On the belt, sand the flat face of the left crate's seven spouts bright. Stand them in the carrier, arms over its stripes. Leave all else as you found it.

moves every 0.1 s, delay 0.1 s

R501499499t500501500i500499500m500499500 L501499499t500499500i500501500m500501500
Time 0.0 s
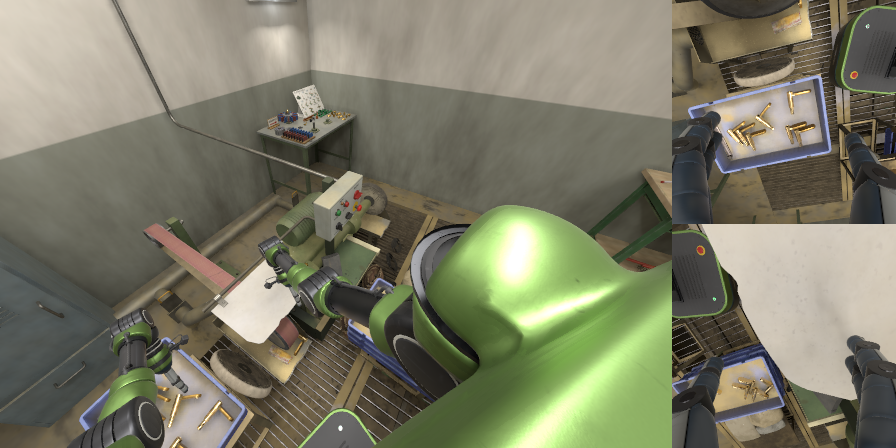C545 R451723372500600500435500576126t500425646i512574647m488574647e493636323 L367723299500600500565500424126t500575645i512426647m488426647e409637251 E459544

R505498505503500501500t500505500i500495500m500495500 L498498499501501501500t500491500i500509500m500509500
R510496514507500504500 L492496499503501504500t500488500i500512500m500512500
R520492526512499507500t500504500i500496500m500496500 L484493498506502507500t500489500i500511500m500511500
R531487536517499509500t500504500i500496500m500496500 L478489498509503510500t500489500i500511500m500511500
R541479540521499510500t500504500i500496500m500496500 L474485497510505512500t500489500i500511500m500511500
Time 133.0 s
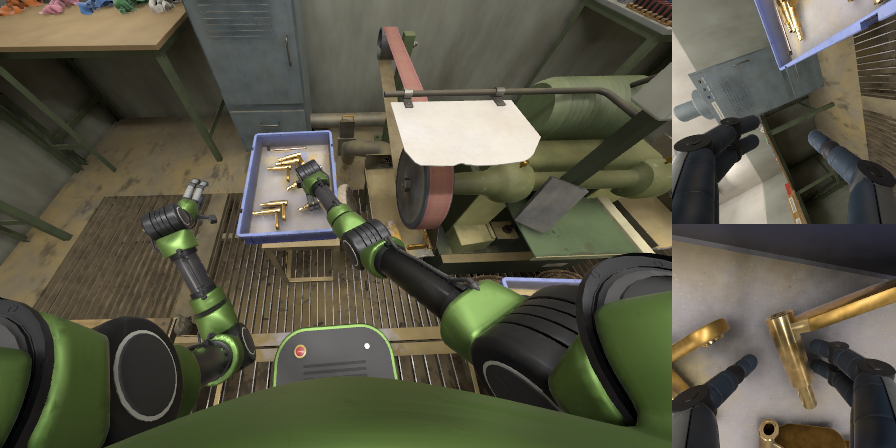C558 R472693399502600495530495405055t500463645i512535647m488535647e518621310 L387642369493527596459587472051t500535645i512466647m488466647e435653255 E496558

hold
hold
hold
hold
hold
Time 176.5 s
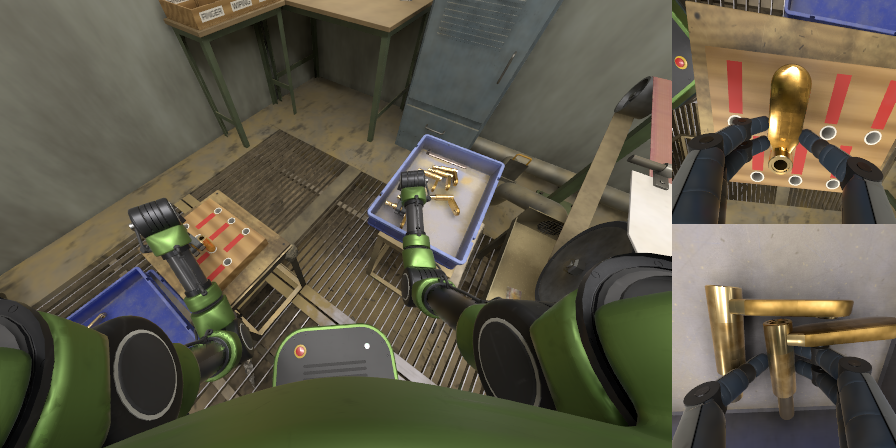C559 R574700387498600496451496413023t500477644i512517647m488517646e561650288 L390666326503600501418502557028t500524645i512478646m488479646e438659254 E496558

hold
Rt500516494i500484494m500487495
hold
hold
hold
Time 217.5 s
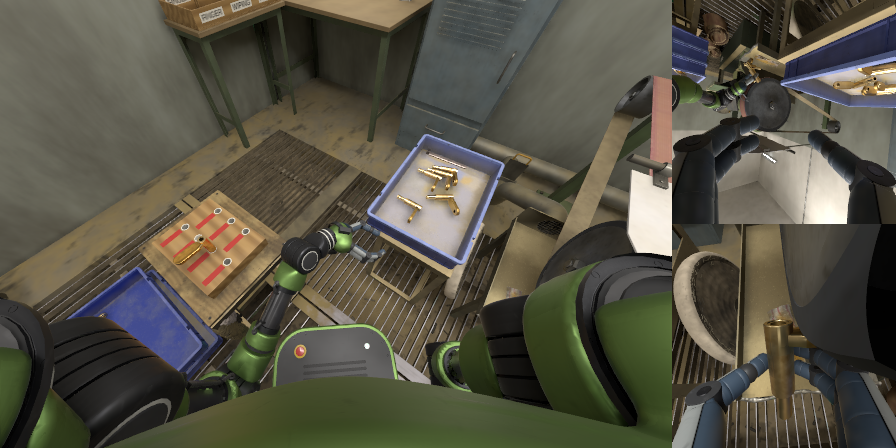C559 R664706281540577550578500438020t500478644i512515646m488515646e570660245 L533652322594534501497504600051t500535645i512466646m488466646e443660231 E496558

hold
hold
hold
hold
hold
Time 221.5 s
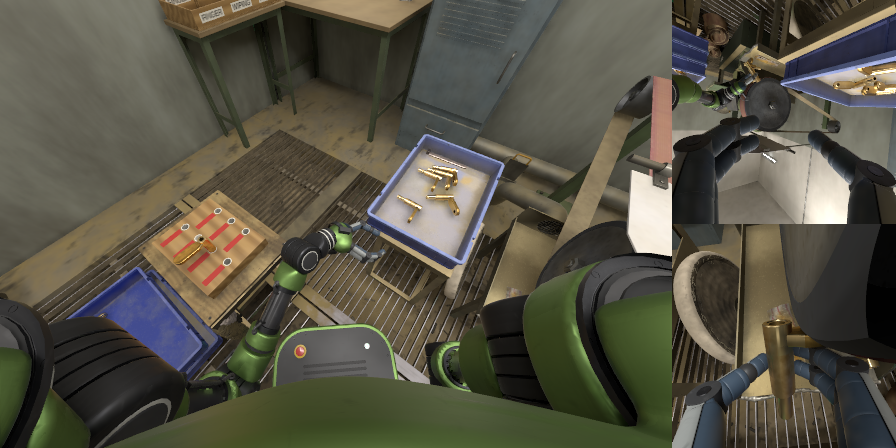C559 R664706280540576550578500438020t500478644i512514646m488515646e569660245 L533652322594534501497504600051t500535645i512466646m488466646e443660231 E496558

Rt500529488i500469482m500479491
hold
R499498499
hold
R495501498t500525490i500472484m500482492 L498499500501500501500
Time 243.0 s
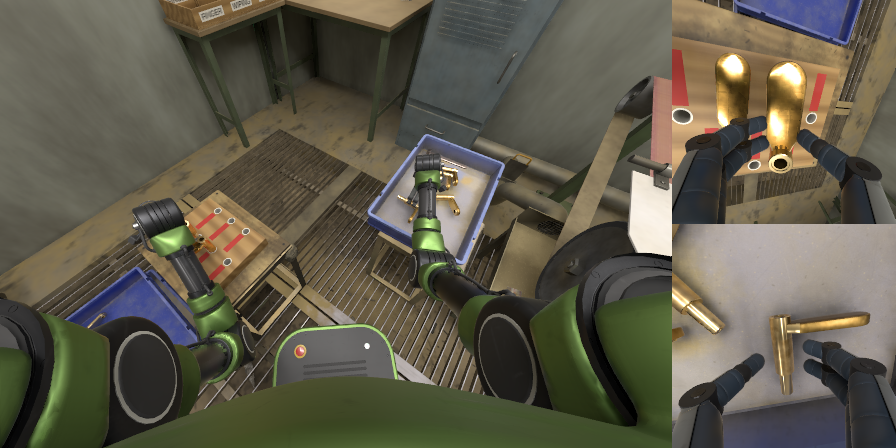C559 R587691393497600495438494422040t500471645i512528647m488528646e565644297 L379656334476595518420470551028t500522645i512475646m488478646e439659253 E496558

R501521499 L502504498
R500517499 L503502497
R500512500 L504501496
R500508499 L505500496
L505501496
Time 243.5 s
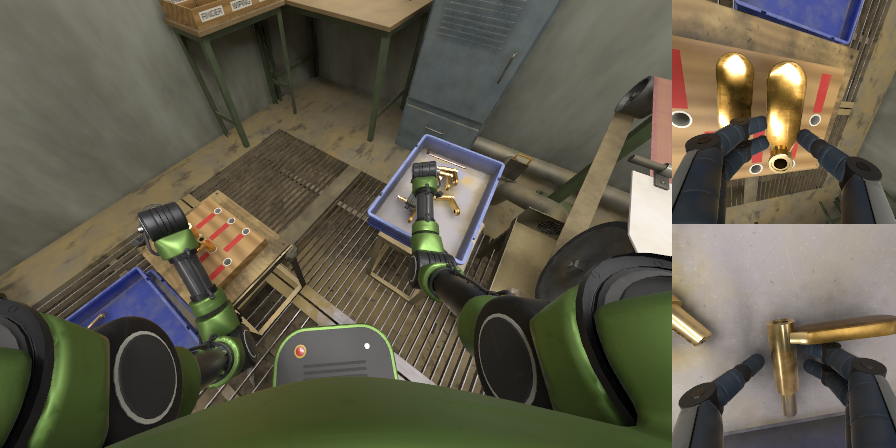C559 R587699393497600495438494422040t500471645i512528647m488528647e565644297 L380658333476595519420470552028t500522645i512475646m488478646e440659251 E496558

R500502499 L503501497
L500502500498500498500
L497501502497500496500
L496501503497500495500
hold
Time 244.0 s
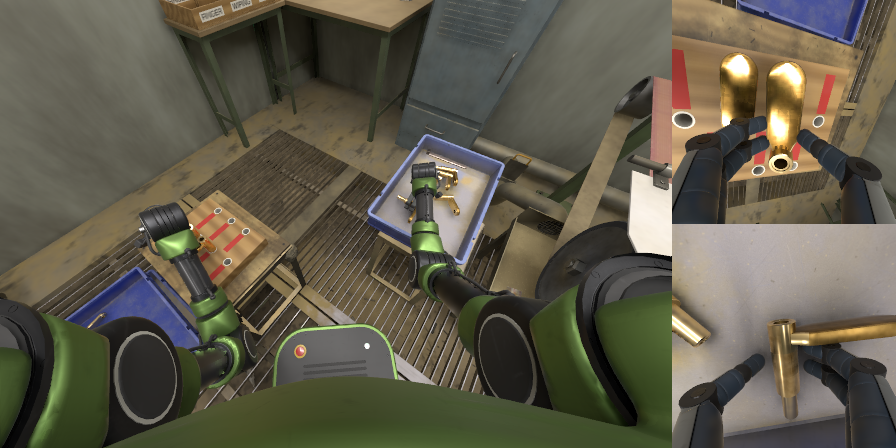C559 R587699393498600495438495422040t500471645i512528647m488528647e565644297 L380660333478596517419473552028t500522645i512475646m488478646e440659251 E496558

hold
hold
hold
Rt500504500i500495500m500495500 L496500503496501496500
R500502498 L491501506493501492500
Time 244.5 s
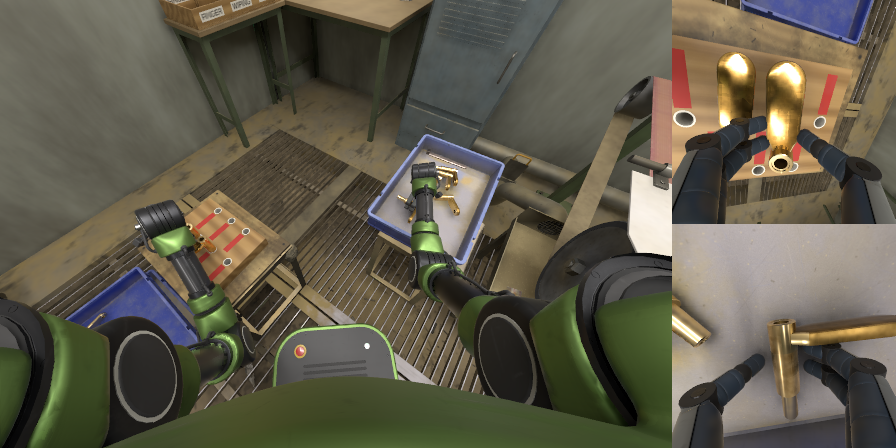C559 R587699393498600496438495422040t500471645i512528647m488528647e565645297 L380660334481597516418475552028t500522645i512475646m488478646e439659253 E496558

Rt500504500i500495500m500495500 L486502509491501488500i500519493m500512496
Rt500504500i500495500m500495500 L485503511490500487500
Rt500504500i500495500m500495500 L486506510491500488500
Rt500504500i500495500m500495500 L488508508493500490500
R500502498t500504501i500500499m500501500 L492509505496500493500
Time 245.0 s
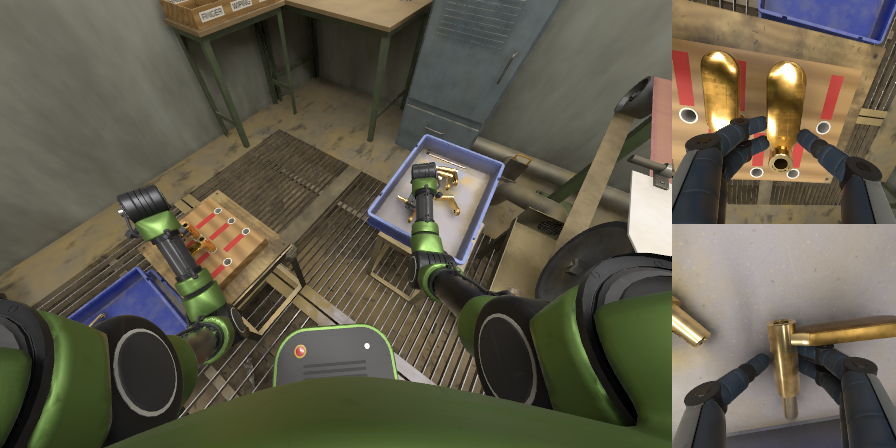C559 R588699393498600496438495422028t500476645i512521647m488521647e565645297 L375662337495600505416493555028t500522645i512476646m488478646e431656263 E496558

Rt500504501i500501500m500502500 L496509502
Rt500504500m500502500 L499509501
Rt500501500m500499500 L500507500500500500500
Rt500508497i500494498m500493498 L500504500
Rt500515494i500488496m500487496
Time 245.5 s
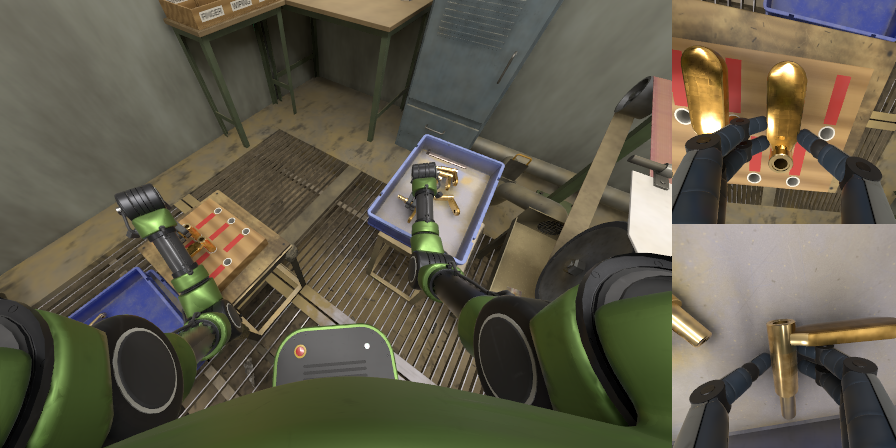C559 R588699393498600496438495422025t500479646i512521647m488521647e565645296 L374666338500600502416499555028t500522645i512476646m488478646e429654265 E496558

Rt500520492i500485495m500485495
hold
Rm500486495
Rt500518493 L501499499
hold
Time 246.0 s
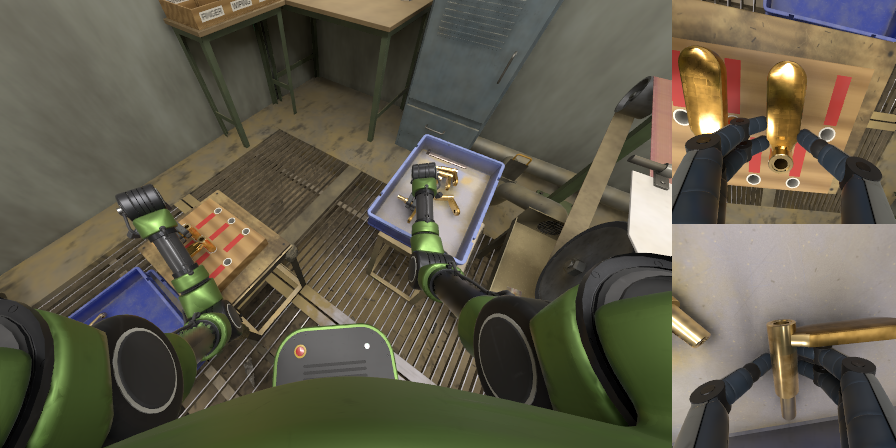C559 R588700393498600496438495422021t500481644i512519646m488519646e565645296 L374666338499600502416499555028t500522645i512476646m488478646e429655265 E496558

hold
hold
hold
hold
hold
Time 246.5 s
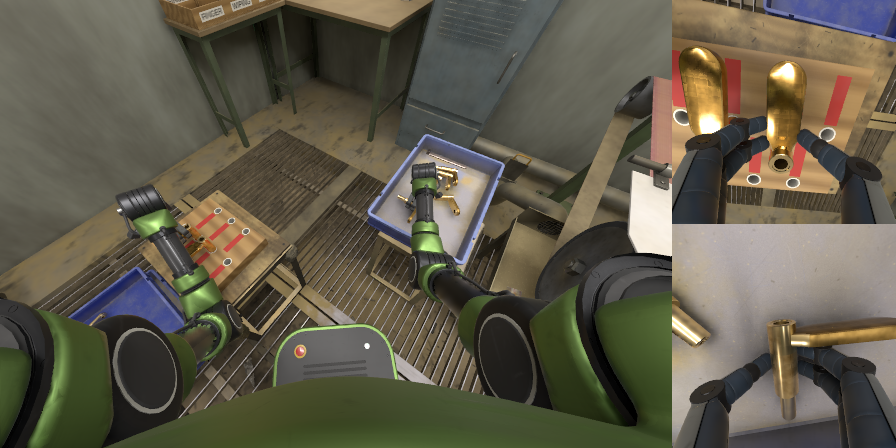C559 R588700393498600496438495422021t500481644i512519646m488519646e565645296 L374666338499600502416499555028t500522645i512476646m488478646e429655265 E496558

hold
hold
hold
hold
hold
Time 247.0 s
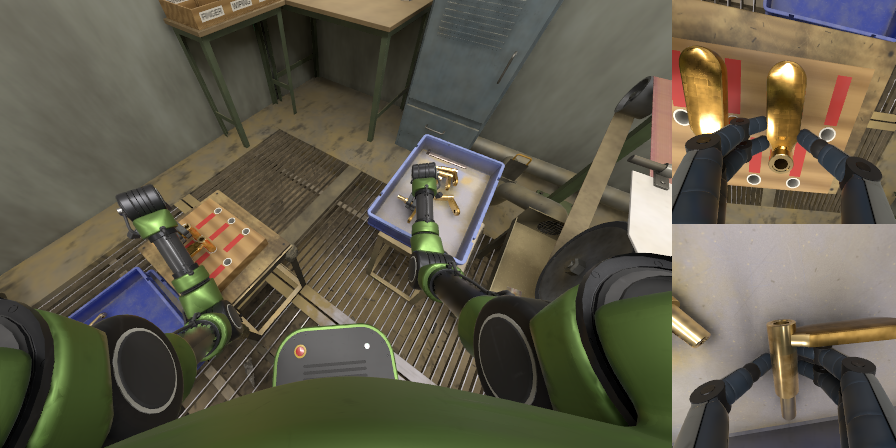C559 R588700393498600496438495422021t500481644i512519646m488519646e565645296 L374666338499600502416499555028t500522645i512476646m488478646e429655265 E496558

hold
hold
hold
hold
hold
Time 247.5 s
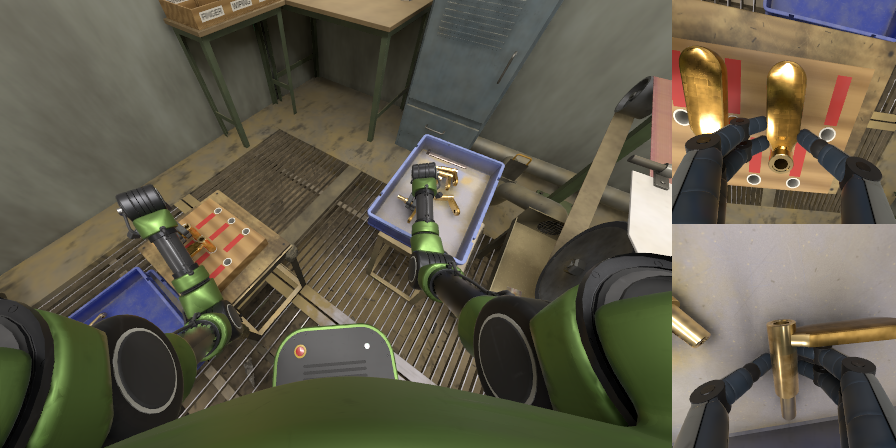C559 R588700393498600496438495422021t500481644i512519646m488519646e565645296 L374666338499600502416499555028t500522645i512476646m488478646e429655265 E496558

hold
hold
hold
hold
R499496498 Lt500485494i500517494m500510497
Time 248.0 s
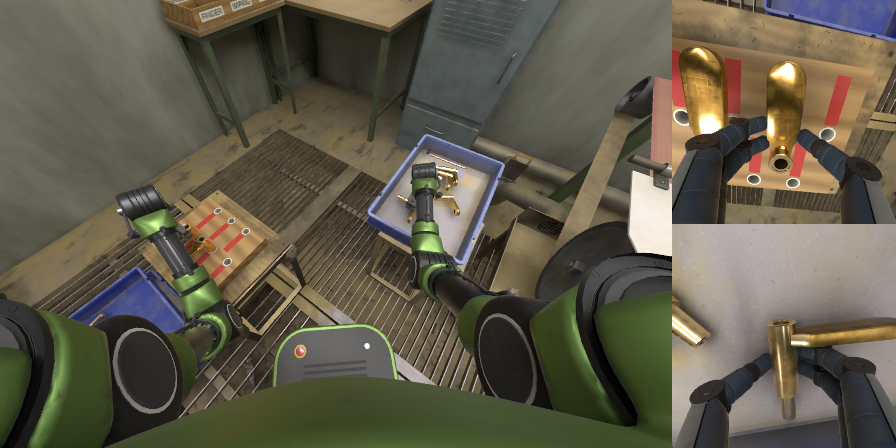C559 R588700393498600496438495422021t500481644i512519646m488519646e565645296 L374666338499600502416499555028t500522645i512476646m488478646e429655265 E496558

R499490498t500517493 L500500500t500493498i500508498m500505499
R500478498 Lt500501500i500499500m500499500
R501465499500501501500t500515494m500487495 Lt500501500i500498500m500498500
R503455495502505503500 Lt500502500i500497500m500497500
R506451489504511507500t500514495i500486495 Lt500503500i500497500m500496500
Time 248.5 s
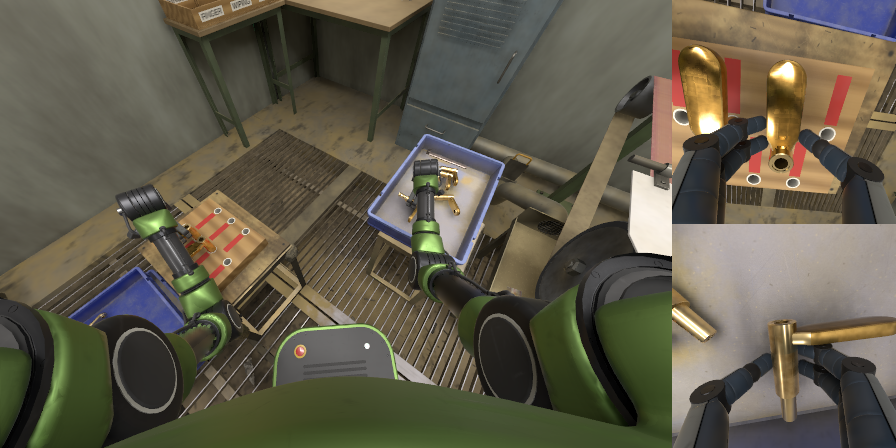C559 R587694392497600495438494422021t500482644i512520647m488519646e565645296 L373666338499600502416498555032t500524645i512474646m488476646e429655265 E496558

R508456483506517509500 L500498499t500510500i500492500m500491500
R510463479507520511500 L500495499i500494500
R510470476507522512500 L500491499m500494500
R511474475507522513500 L501488499
R511477474507523513500 L501486499
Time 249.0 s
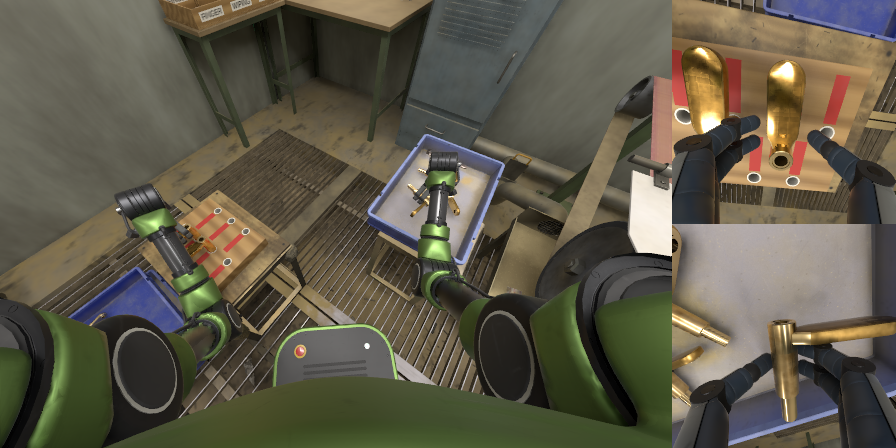C559 R590679386485599506422492437021t500481644i512520647m488519646e567647292 L373665338499600502416498555050t500534645i512467646m488467646e429654265 E496558

R511479473507523513500 L501485499
R511480473507523512500 L500483499
R511481473507523512500 L500481499
R511482472506523512500 L502478499
R511483471506523512500 L506476499501501499500
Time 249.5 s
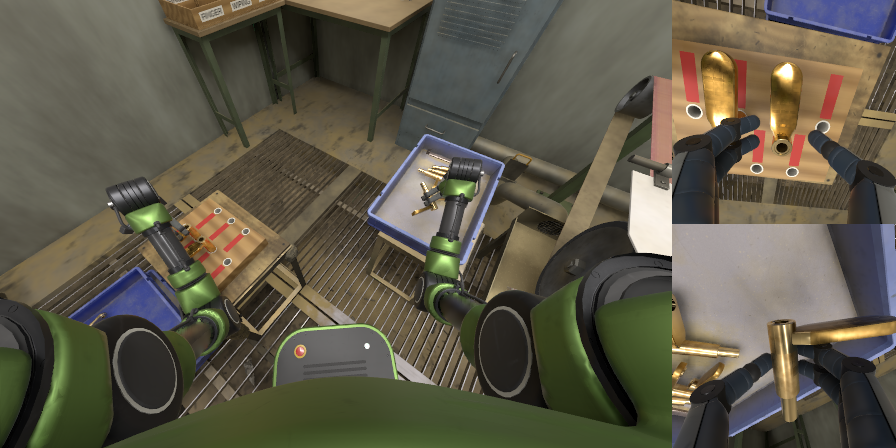C559 R594672377473594522409483462021t500481644i512520646m488519646e569651283 L374659338499600502416498555051t500534645i512467646m488467646e427653267 E496558

R512484471506523512500 L514477499502502497500
R512485470506523512500 L522481499504504495500
R512486470507523511500 L529486498505505494500
R513487470507523511500 L532490498505505494500
R513489469506523511500 L534493498505505494500
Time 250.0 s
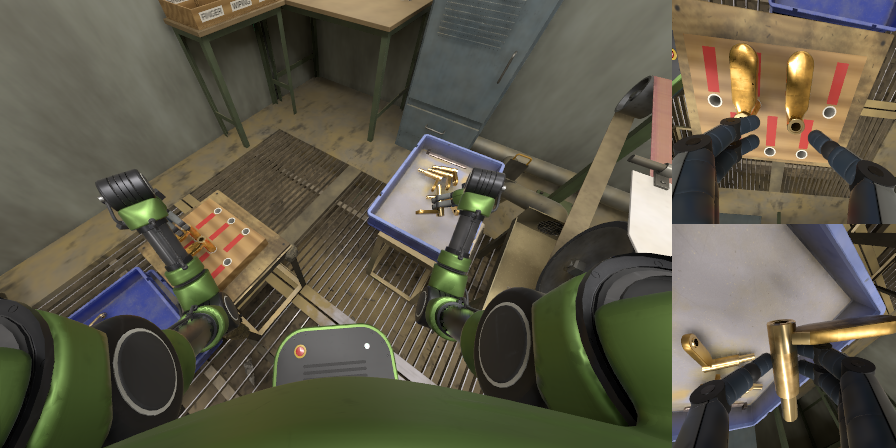C559 R598666366469586540405471489021t500481644i512520646m488519646e569655274 L381652338504600506418500558051t500534645i512467646m488467646e427653269 E496558

R513489469506523511500 L534495498505506494500
R513490469506524511500 L535497498505506493500
R514492468506524511500 L535499497505506493500
R515493468505524511500t500513496 L535499497505506493500
R515494468505524511500 L535499498505506493500
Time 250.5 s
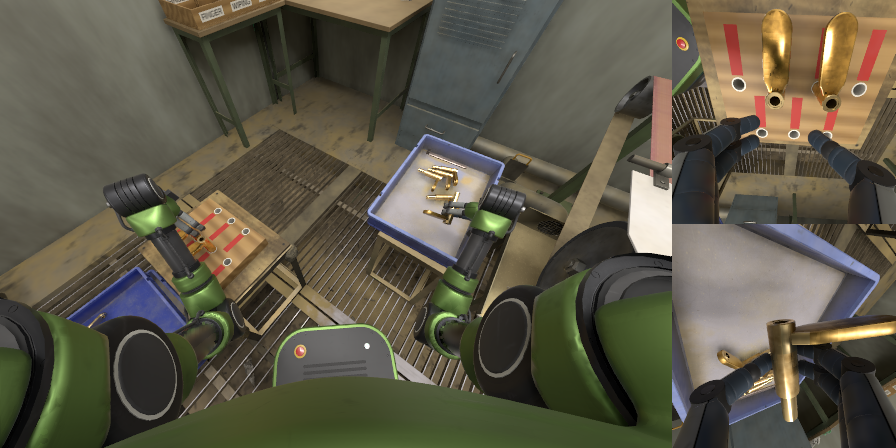C559 R603663355473578556411458516021t500481644i512519646m488519646e568658264 L394650337512599512423502564051t500534645i512467646m488467646e430655266 E496558

R515496468505524511500 L534500498504506494500
R515497468505524510500 L534500497504506494500
R515498468505524510500 L534501497504506494500
R515499467504524510500 L534501496504506493500
R515501467504525510500 L534501496504506493500
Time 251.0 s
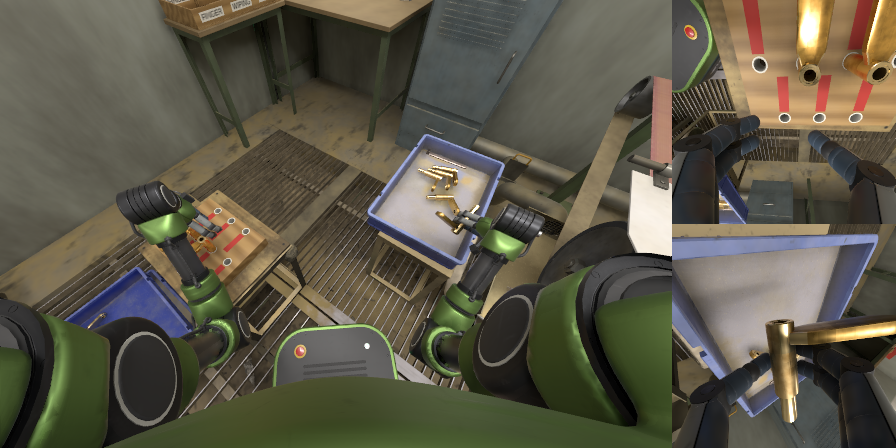C559 R609662344483571569426444539021t500480645i512519646m488519646e564660255 L407650337521596516429504570051t500534645i512467646m488467646e435657262 E496558

R515502468504525510500 L535501496504506493500
R515503468504525510500 L535501497504506493500
R514504468504524510500 L534501496504506493500
R514505468504524510500 L534501496504506493500
R514506469504524510500 L534502496503506493500
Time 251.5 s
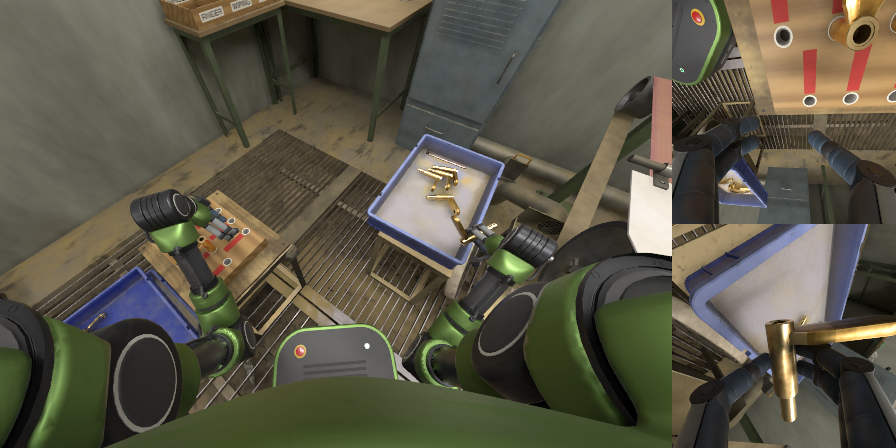C559 R615663332498565576450434556021t500480645i512518646m488518646e559661247 L421651336531593519435507575051t500534645i512467646m488467646e439658257 E496558

R512506471504523509500 L531501496503505494500
R511506475503520508500t500515494i500489495m500488496 L528501496502505494500
R508505480502516507500 L521501497
R506503485502511505500 L516501498502503496500
R503501490501507503500
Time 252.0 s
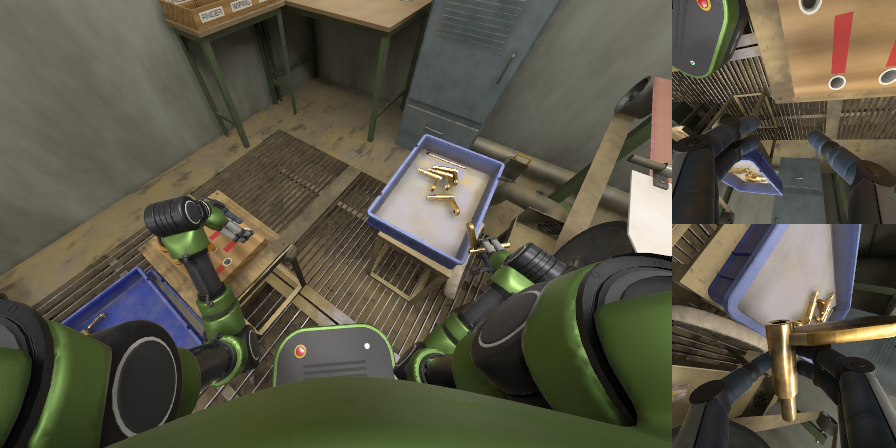C559 R620666322512563577475427563021t500480645i512518646m488518646e553660241 L432651335539590519440509580051t500534645i512467646m488467646e442659252 E496558

hold
hold
L500499499500500500500
hold
hold
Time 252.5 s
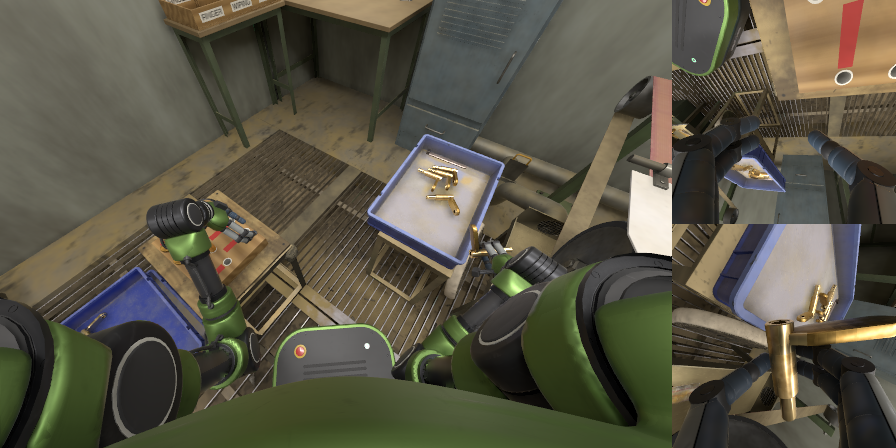C559 R621667320514563577479426564021t500480645i512518646m488518646e552660240 L434652335540589520441509580051t500534645i512467646m488467646e442660251 E496558

R501498498501502502500 L503499499500501499500
R502499496501505503500 L506499498
R505501490502510505500 L512499498501502497500
R506504485503513506500 L518500497502503496500
R508507479503518508500 L524501497502504495500
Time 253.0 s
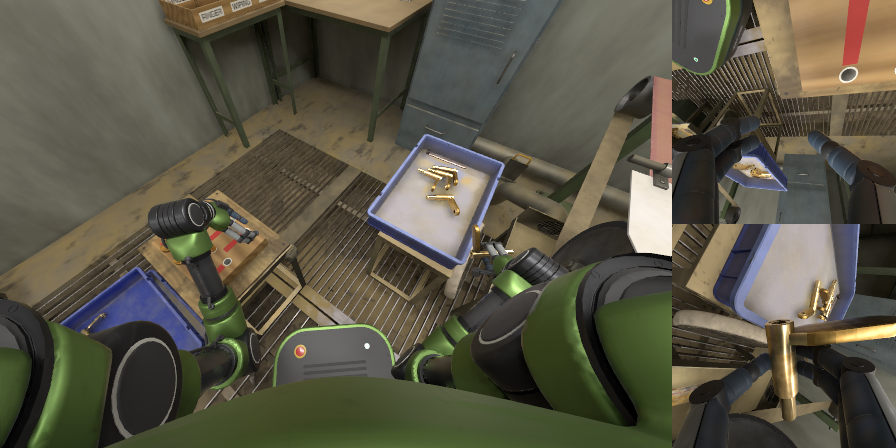C559 R622667319517562576485425564021t500480645i512518646m488518646e552660240 L436651335542589519442510581051t500534645i512467646m488467646e442660250 E496558

R509510475504521510500 L529501496503505494500
R509512473504523511500 L532502495503505493500
R510513472505524511500 L534501495503506493500
R509515472505524511500 L534501495503505493500
R508515473505524512500 L534501496503506493500
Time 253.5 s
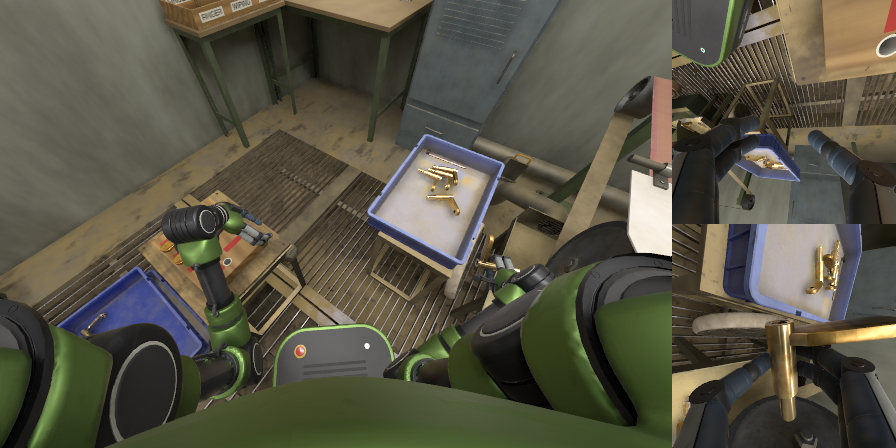C559 R626672310530561573513422561021t500480645i512518646m488518646e546660238 L448652333550585519448511585051t500534645i512467646m488467646e445660246 E496558

R507516475505523512500 L534501496503505492500
R507516476505523512500 L534502496502506492500
R506517477505523512500 L534501496502505492500
R506518478506523513500 L534501496503506492500
R505518480506523513500 L534501496503505492500
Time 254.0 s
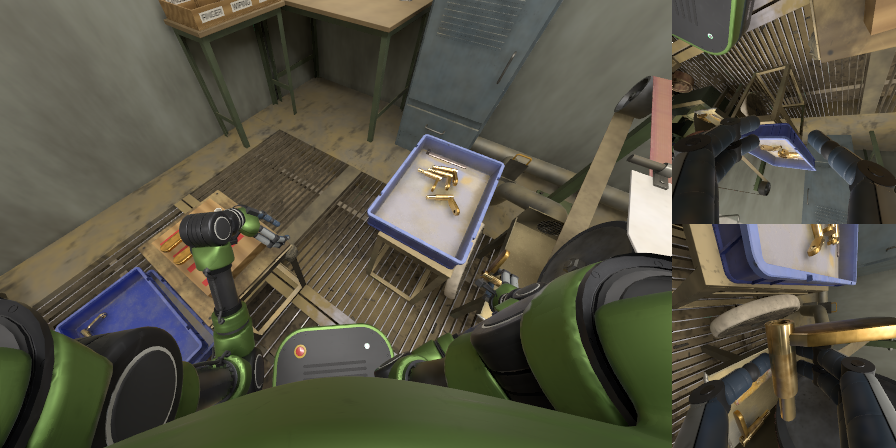C559 R629678301542563566542422547021t500480645i512518646m488518646e541659237 L461653332559579518456513589051t500534645i512467646m488467646e446661241 E496558

R505519481507522513500 L534500496503506492500
R505519483507522514500 L534500496503505492500
R505519484507522514500 L534500496503506492500
R505519486508521514500 L534500496503505492500
R504519486508521514500 L534500496503506492500
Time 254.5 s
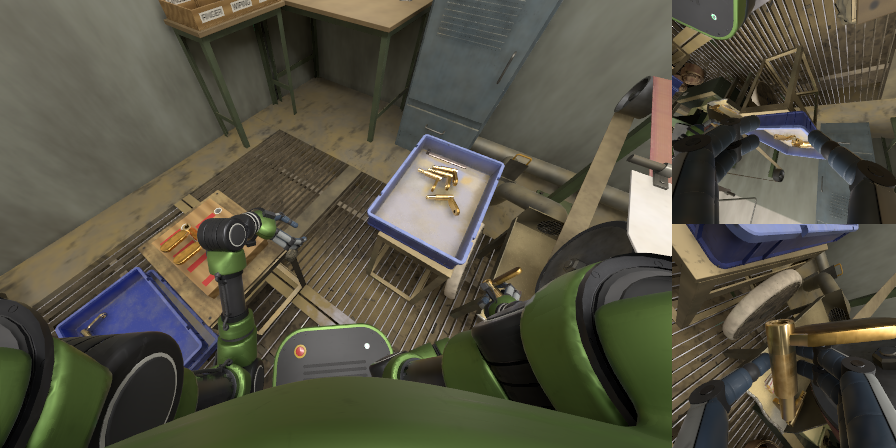C559 R631686294549565558566429524021t500480645i512518646m488518646e537658238 L475653331568572516464514592051t500534645i512467646m488467646e447661236 E496558

R504519487509521515500 L534500496503505492500
R504519489509521515500 L534500496503506492500
R504519490509520515500 L534500495503505493500
R504518491509520515500 L534500495503505493500
R505517491509519515500 L534499495503505492500
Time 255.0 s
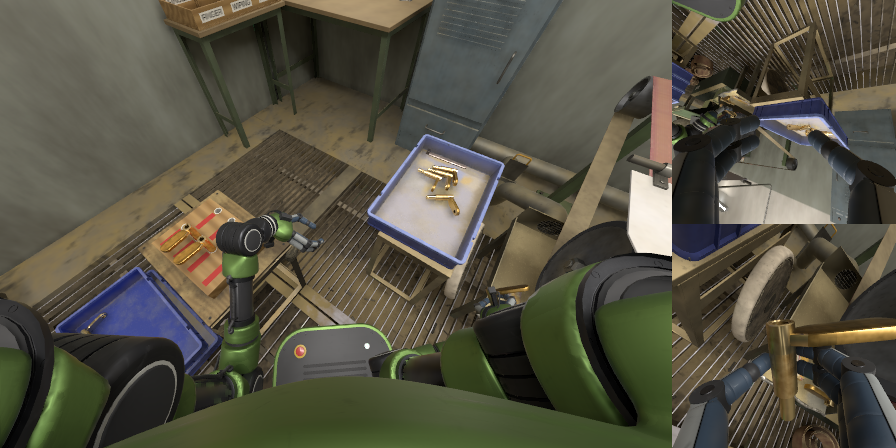C559 R633694290550569552582443496021t500480645i512518646m488518646e536658240 L488653330576564513472513595051t500534645i512467646m488467646e447661233 E496558

R505517492509519516500 L534499495503506492500
R505517492510519516500 L534499495503506492500
R505516493510519516500 L535499495503505492500
R506515493511519516500 L534499495503505492500
R508514493511518516500 L534499495504505492500
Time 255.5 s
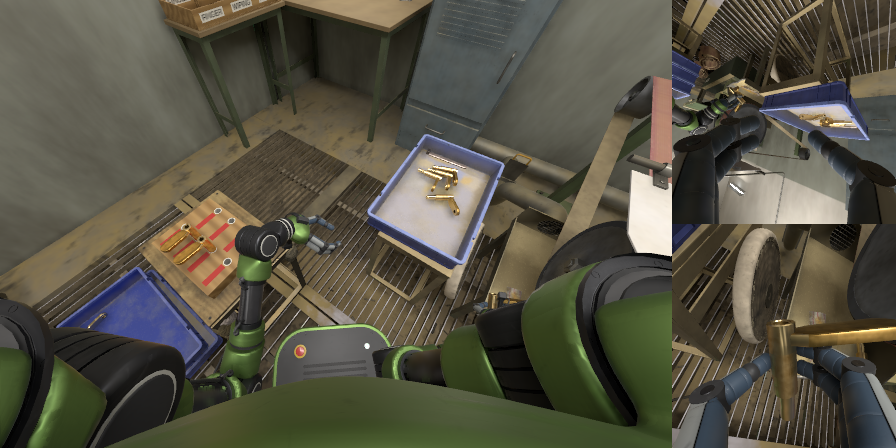C559 R635702287548573548588464468021t500480645i512519646m488518646e538659242 L502653328582556510480512597051t500534645i512467646m488467646e446660231 E496558

R509514493511518516500 L534499495504505492500
R511513492511517516500 L534499494504505493500
R517511489511517516500 L534499493503505493500
R526508485510515515500 L534499493503505493500
R535503478507511511500 L534499493503505492500
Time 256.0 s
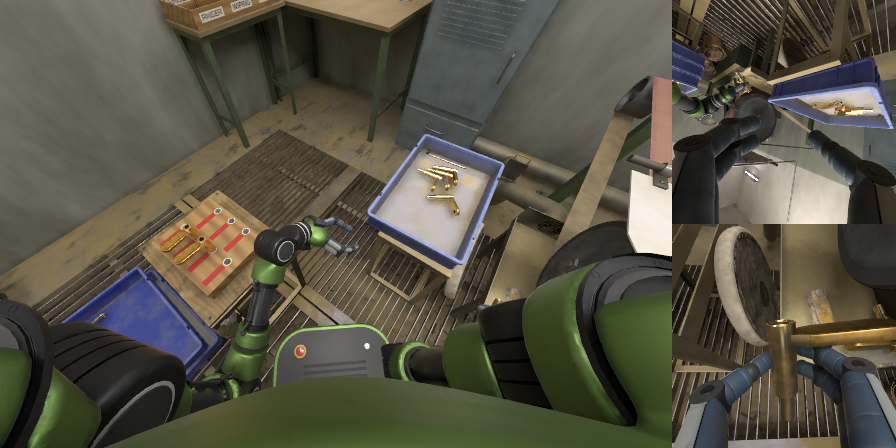C559 R640708284543576549582489444021t500480645i512519646m488518646e543660244 L515652326588548506488509599051t500534645i512467646m488467646e445660230 E496558

R542499474 L534499492504505492500
R540496474 L533499492504505492500
R535495477 L532498491504505493500
R526496482 L529498492503504494500
R519496486 L524498493503503495500
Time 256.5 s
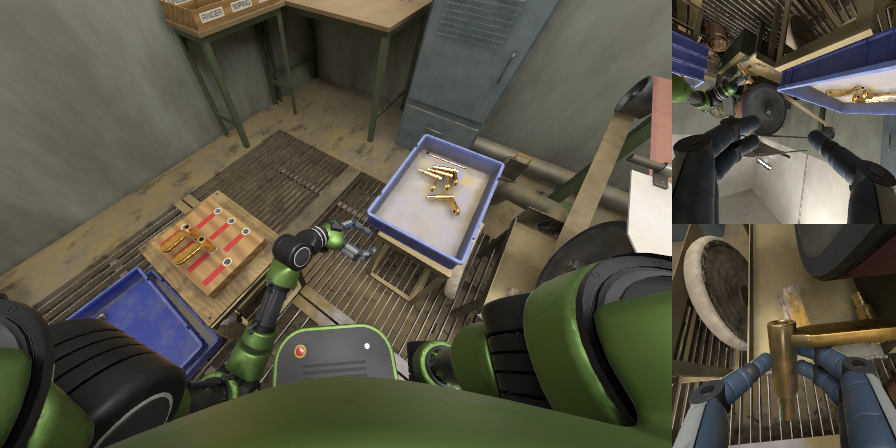C559 R654708275540577550579499438021t500481644i512519646m488518646e558661245 L528652323592539502495505600051t500534645i512467646m488467646e444660231 E496558

R512497491500500499500 L515499495502502496500
L508499497
hold
hold
hold
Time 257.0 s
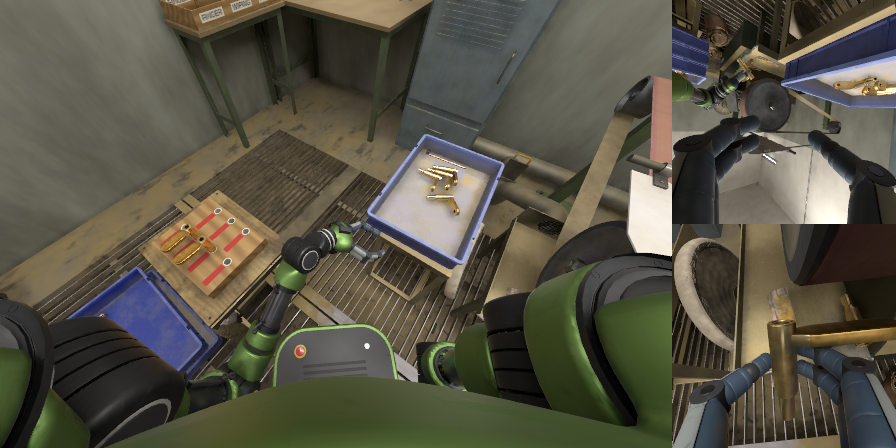C559 R658708272541577550579498438021t500481644i512519646m488518646e563660244 L533651322594535501498503600051t500534645i512467646m488467646e443660232 E496558

hold
hold
hold
L498500500
hold
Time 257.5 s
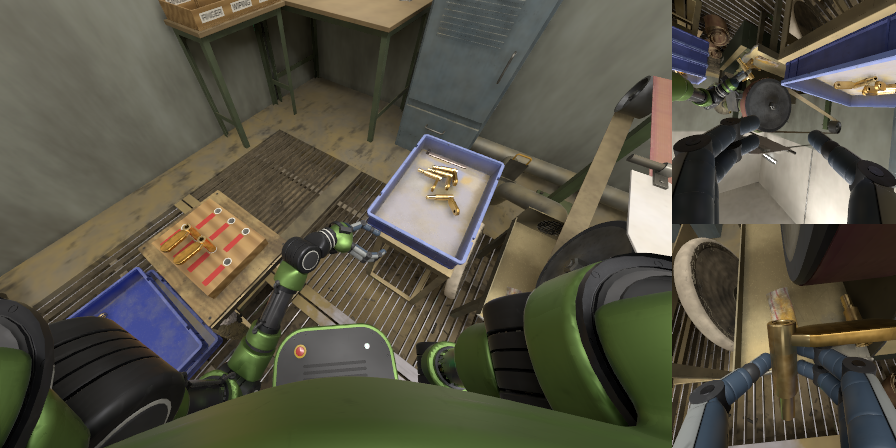C559 R658708272541577550579498438021t500481644i512519646m488518646e564660244 L533651322594535501498503600051t500534645i512467646m488467646e443660232 E496558

hold
hold
hold
Rt500523490i500481493m500481492
Rt500529486i500476490m500476489
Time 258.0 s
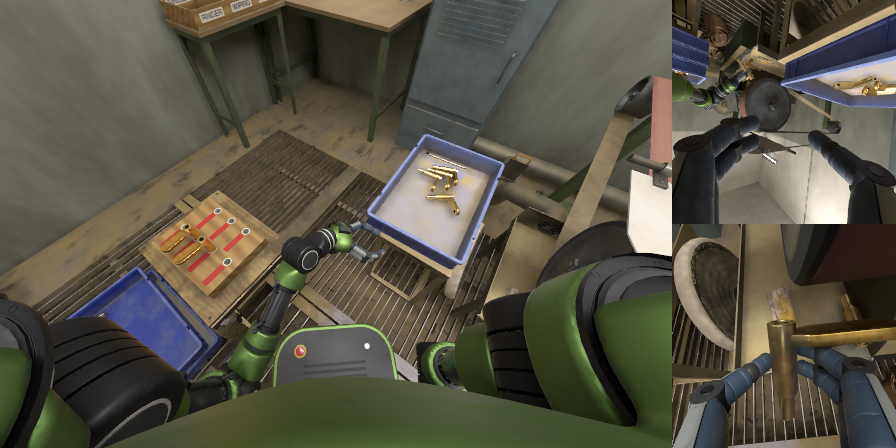C559 R658708272541577550579498438021t500481644i512519646m488518646e564660244 L533652322594535501498503600051t500534645i512467646m488467646e443660232 E496558

hold
Rt500529486i500475489m500475489
hold
hold
hold
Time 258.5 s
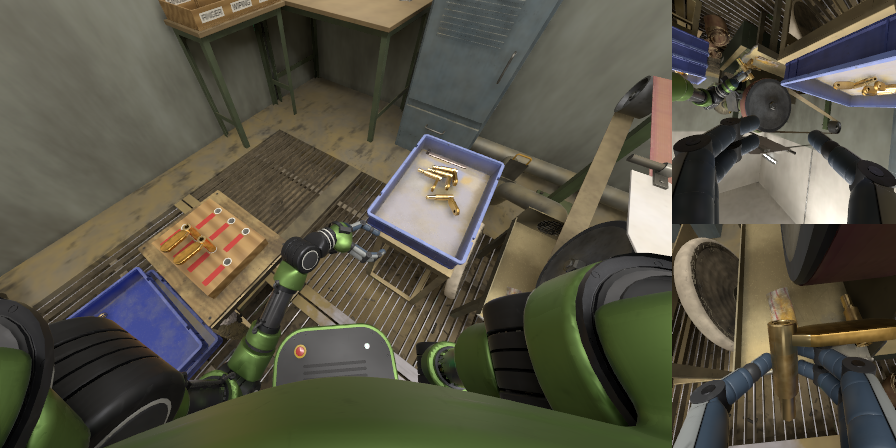C559 R658708272541577550579498438020t500482644i512519646m488518646e564660244 L533652322594535501498503600051t500534645i512467646m488467646e443660232 E496558

hold
hold
hold
hold
hold
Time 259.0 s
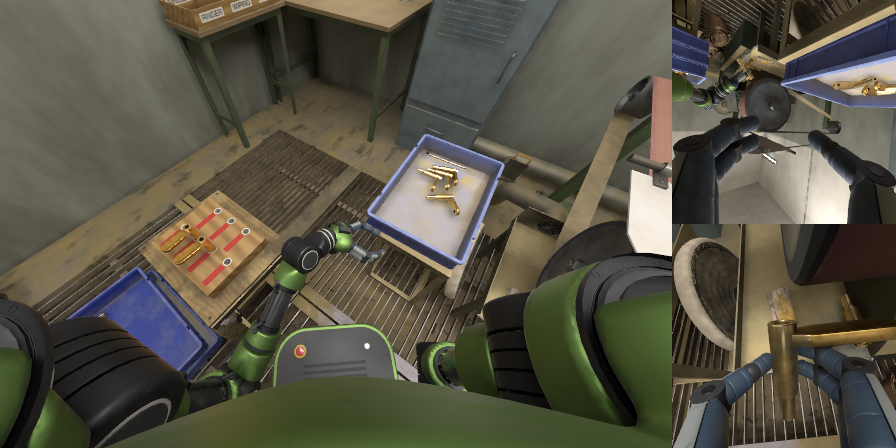C559 R658708272541577550579498438020t500482644i512519646m488518646e564660244 L533652322594535501498503600051t500534645i512467646m488467646e443660232 E496558

hold
hold
hold
hold
hold
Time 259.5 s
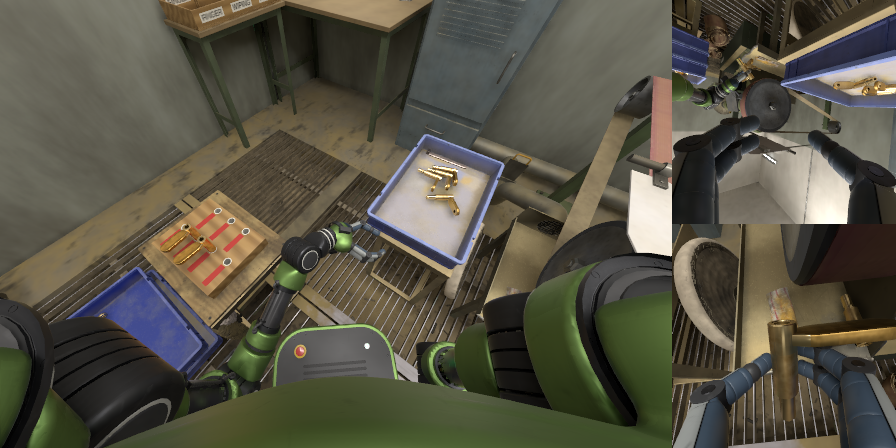C559 R658708272541577550579498438020t500482644i512519646m488518646e564660244 L533652322594535501498503600051t500534645i512467646m488467646e443660232 E496558

hold
hold
hold
R503493505501499499500
R506488510
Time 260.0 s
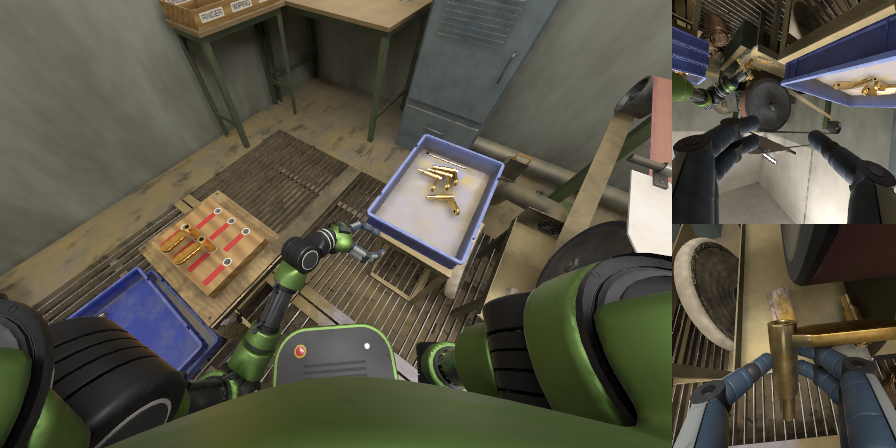C559 R658708272541577550579498438020t500482644i512519646m488518646e564660244 L533652322594535501498503600051t500534645i512467646m488467646e443660232 E496558

R509485513
R509484513
R508486510
R506488508
R504491506501500499500
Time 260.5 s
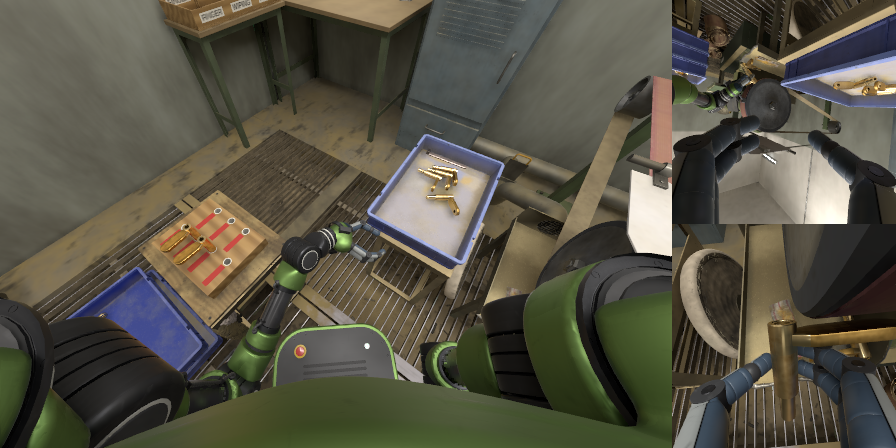C559 R661703277541576550579498439020t500482644i512519646m488518646e566660244 L533652322594535501498503600051t500534645i512467646m488467646e443660232 E496558

R503492505
R502493503
R501493501
R500494499
hold
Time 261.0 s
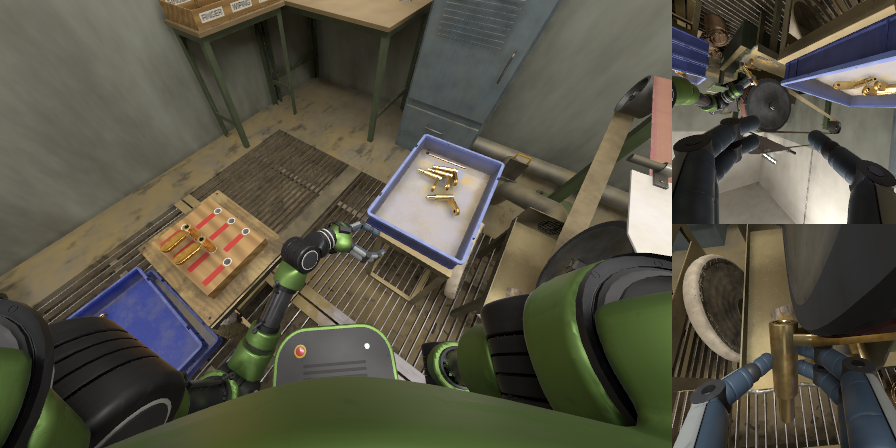C559 R662702279541576551579499439020t500482644i512520646m488518646e567660244 L533652322594535501498503600051t500534645i512467646m488467646e443660232 E496558

hold
hold
hold
hold
L499499499
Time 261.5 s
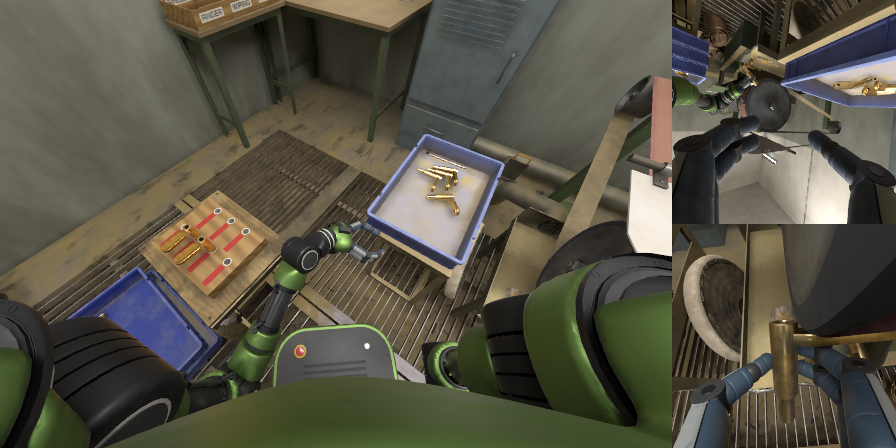C559 R662701278541576551579499439020t500482644i512520646m488518646e567660244 L533652322594535501498503600051t500534645i512467646m488467646e443660232 E496558

hold
hold
R500496500
R500497501
R501498501500499499500
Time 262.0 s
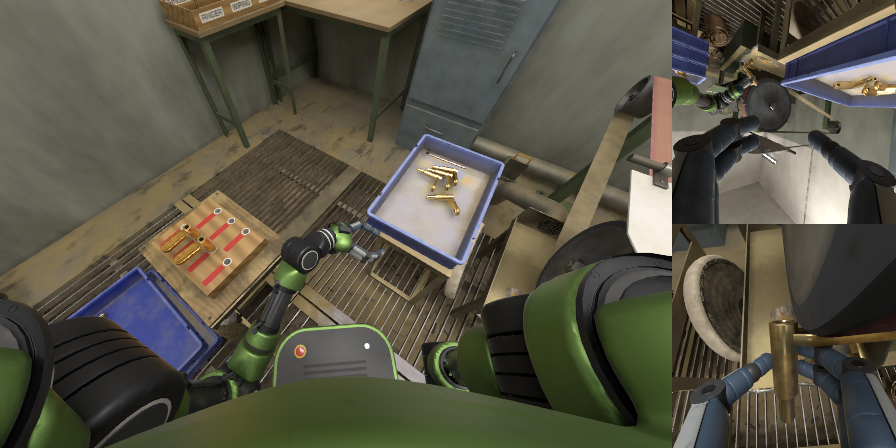C559 R662701278541576551579499439020t500482644i512520646m488518646e567660244 L533652322594535501498503600051t500534645i512467646m488467646e443660232 E496558

R501498501t500527487i500474488m500475488
hold
hold
hold
hold
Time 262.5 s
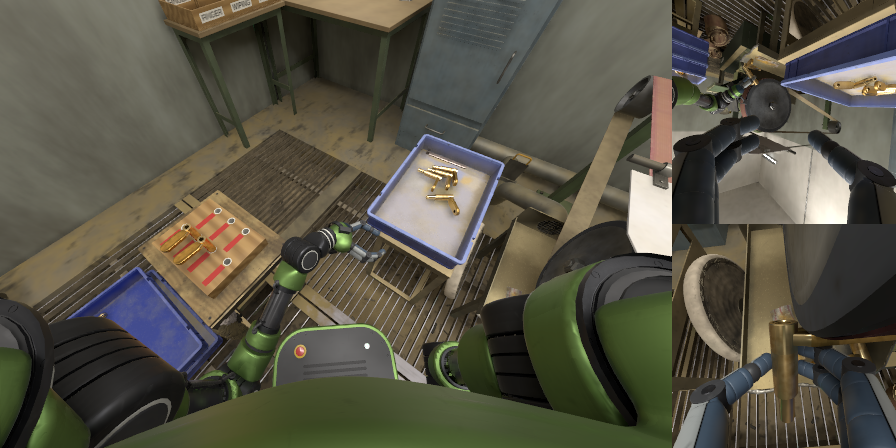C559 R662702279540576551579499439020t500482644i512520646m488518646e568660244 L533652322594535501498503600051t500534645i512467646m488467646e443660232 E496558

hold
hold
hold
hold
hold
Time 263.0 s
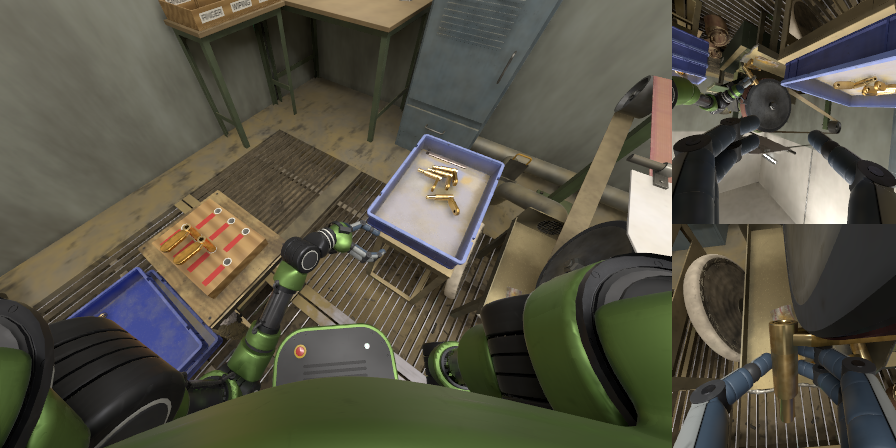C559 R662702279540576551579499439020t500482644i512520646m488518646e568660244 L533652322594535501498503600051t500534645i512467646m488467646e443660232 E496558

hold
hold
hold
hold
hold
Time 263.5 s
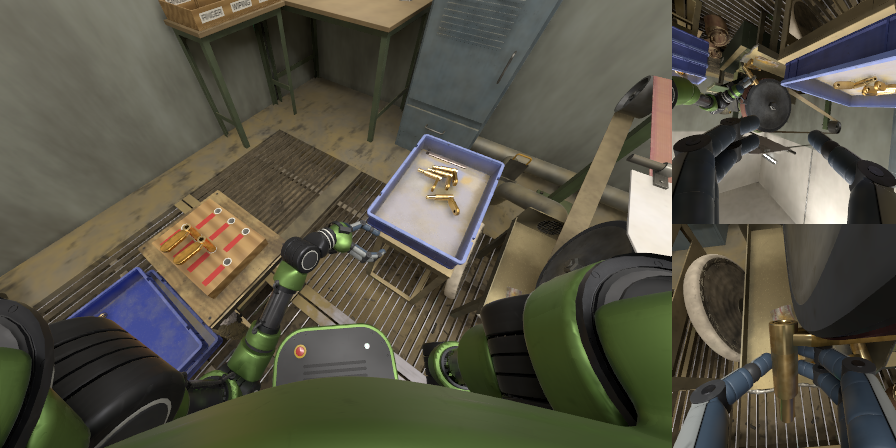C559 R662702279540576551579499439020t500482644i512520646m488518646e568660244 L533652322594535501498503600051t500534645i512467646m488467646e443660232 E496558

hold
hold
hold
hold
hold
